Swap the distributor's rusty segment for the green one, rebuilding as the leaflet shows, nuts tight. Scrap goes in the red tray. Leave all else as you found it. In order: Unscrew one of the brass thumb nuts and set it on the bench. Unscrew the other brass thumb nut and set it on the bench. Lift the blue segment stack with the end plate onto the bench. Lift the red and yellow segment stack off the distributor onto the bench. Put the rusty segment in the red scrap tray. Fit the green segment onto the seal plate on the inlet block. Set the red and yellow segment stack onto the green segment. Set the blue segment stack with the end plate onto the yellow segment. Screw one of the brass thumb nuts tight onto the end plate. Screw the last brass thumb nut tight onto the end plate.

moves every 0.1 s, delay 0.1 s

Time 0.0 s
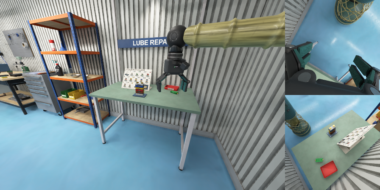C522 R534541364500600500400500496112e628495291

hold
B502500500
B507500499
B514500498
B522500498
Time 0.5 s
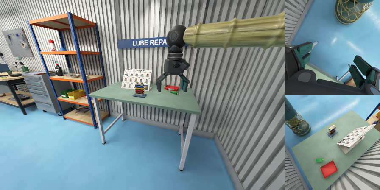C522 R534541364500600501400500496112e628495290

B529500497
B535500496
B542500495
B548500495
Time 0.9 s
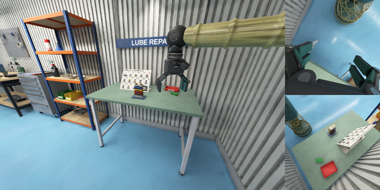C522 R534541364500600501400500496112e628495289

B553500494
B558500494
B562500493
B566499493
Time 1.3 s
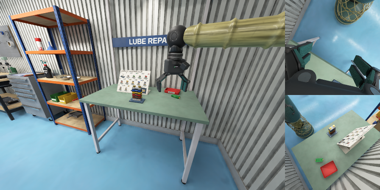C522 R534541364500600501400500496112e628495291

B568499493
B570500494
R499500500 B572500493
B572499492
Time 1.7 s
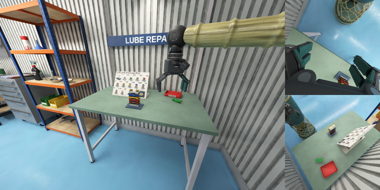C523 R534541364500600501400500496112e628495291

B572499492
B571500494
B568500494
B566499492
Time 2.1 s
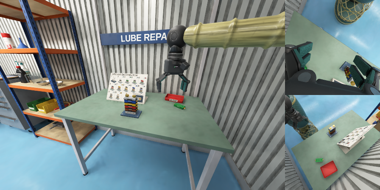C523 R534541364500600500400500496112e628495287

B562499493
B558500496
B554500496
B548500494
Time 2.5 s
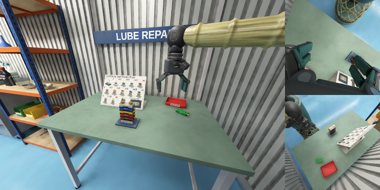C523 R534541364500600500400500496112e628495290

B542500495
B536500496
B530500497
B522500498
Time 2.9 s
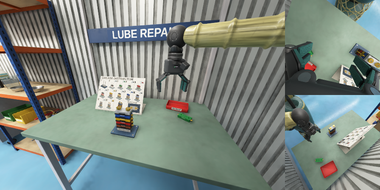C523 R534541364500600500400500496112e628495289

B515500498
B508500499
hold
hold
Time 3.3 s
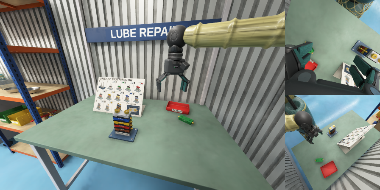C523 R534541364500600500400500496112e628495291

hold
hold
R491501500500507500500
R481502500500515500500
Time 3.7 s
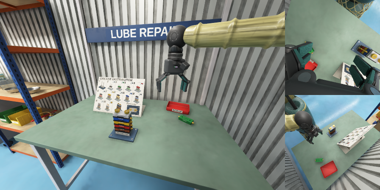C522 R532541364500600500400500500112e626494291

R466504500500524500500
R455505501500533500500e459474503
R449506501500539500500e450472503
R445507501500542500500e443470500
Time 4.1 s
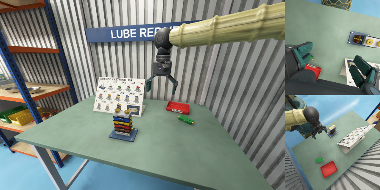C522 R515544364500600500411500545112e610483291

R443508501500544500500e438471498
R443508501500544500500e435473495
R444508501500543501500e434477493
R447508501501541501500e436481492
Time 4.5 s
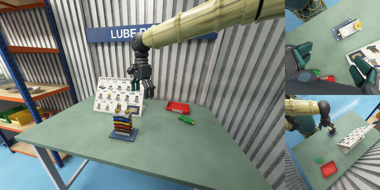C522 R491547365501600499458501591112e581471289

R455506501501535500500e446487492
R465505500500527501500
R477505501500519501500
R486503501501513501500
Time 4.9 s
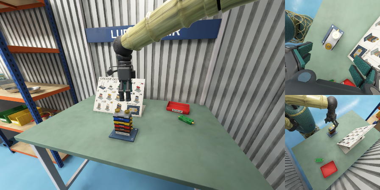C522 R475550365501600499500501600112e561467286

R492501500501507501500
R497501499
hold
R500500500500500500500
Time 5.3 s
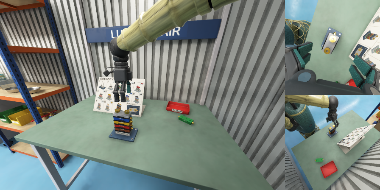C522 R473551365500600500506500600112e558466285

hold
hold
R502507498500504500460
R503513495500508500460
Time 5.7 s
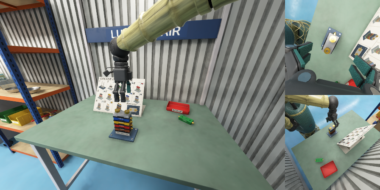C522 R474552364500600500511500599107e558466285

R504516493500510500460e497498495
R505516493500511500460e498498494
R505517494500511500463e496497493
R504517493500511500500e494497493
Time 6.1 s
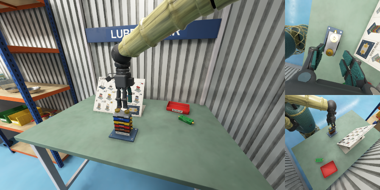C522 R476559362500600500525500597046e556465282

R503516493500512500500e492497493
R503516495500513500500e490497493
R502514497500513499500e488498494
R500510499500512499500
